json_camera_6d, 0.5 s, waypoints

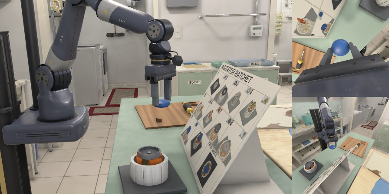R 52 10 968, 4 97 24, -62 21 -75, 56. Base. Camera 1269, -3 -97 -23
{"arm": {"position": [0.052, 0.010, 0.968], "rotation": [0.781, 0.120, -0.613, -0.624, 0.212, -0.752], "gripper": 0.056}, "base": [0.000, 0.000, 0.000]}

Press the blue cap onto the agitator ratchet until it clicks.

{"arm": {"position": [0.015, 0.059, 0.781], "rotation": [0.680, 0.144, -0.719, -0.732, 0.189, -0.654], "gripper": 0.046}, "base": [0.000, 0.000, 0.000]}
